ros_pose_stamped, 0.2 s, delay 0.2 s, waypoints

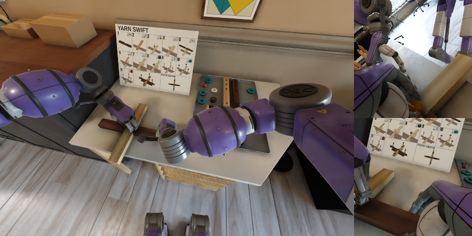R 436 90 23, 8 41 -91, 98 -18 0, 35, tips 16 22 124, 21 72 125, 4 72 125, -12 68 121. L 460 221 40, 0 0 -100, 42 91 0, 20, tips 14 -28 123, 24 -62 124, 7 -66 125, -10 -43 56. Base. Head 2 54. Camera 186 3 498, 58 2 -81, 3 -100 0
right_pose: {position: {x: 0.4359, y: 0.0900, z: 0.0230}, orientation: {x: -0.750, y: -0.626, z: -0.167, w: 0.137}}
right_gripper: {position: 0.0347}
right_thumb: {thumb_x: 0.0158, thumb_y: 0.0224, thumb_z: 0.1240}
right_index: {index_x: 0.0206, index_y: 0.0720, index_z: 0.1251}
right_middle: {middle_x: 0.0040, middle_y: 0.0722, middle_z: 0.1251}
right_ring: {ring_x: -0.0121, ring_y: 0.0679, ring_z: 0.1213}
left_pose: {position: {x: 0.4595, y: 0.2212, z: 0.0397}, orientation: {x: 0.214, y: 0.977, z: -0.001, w: 0.000}}
left_gripper: {position: 0.0205}
left_thumb: {thumb_x: 0.0145, thumb_y: -0.0284, thumb_z: 0.1235}
left_index: {index_x: 0.0243, index_y: -0.0618, index_z: 0.1238}
left_middle: {middle_x: 0.0067, middle_y: -0.0659, middle_z: 0.1252}
left_ring: {ring_x: -0.0099, ring_y: -0.0432, ring_z: 0.0560}
base: {forward: 0.0000, left: 0.0000, turn_left: 0.000}
head: {pan: 0.034, tilt: 0.949}

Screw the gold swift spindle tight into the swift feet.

right_pose: {position: {x: 0.4356, y: 0.0907, z: 0.0235}, orientation: {x: -0.749, y: -0.626, z: -0.167, w: 0.142}}
right_gripper: {position: 0.0199}
right_thumb: {thumb_x: 0.0179, thumb_y: 0.0435, thumb_z: 0.1180}
right_index: {index_x: 0.0203, index_y: 0.0589, index_z: 0.1222}
right_middle: {middle_x: 0.0044, middle_y: 0.0646, middle_z: 0.1232}
right_ring: {ring_x: -0.0116, ring_y: 0.0654, ring_z: 0.1207}
left_pose: {position: {x: 0.4584, y: 0.2190, z: 0.0398}, orientation: {x: 0.263, y: 0.965, z: -0.002, w: 0.000}}
left_gripper: {position: 0.0066}
left_thumb: {thumb_x: 0.0151, thumb_y: -0.0604, thumb_z: 0.1096}
left_index: {index_x: 0.0214, index_y: -0.0504, index_z: 0.1195}
left_middle: {middle_x: 0.0058, middle_y: -0.0479, middle_z: 0.1171}
left_ring: {ring_x: -0.0099, ring_y: -0.0433, ring_z: 0.0561}
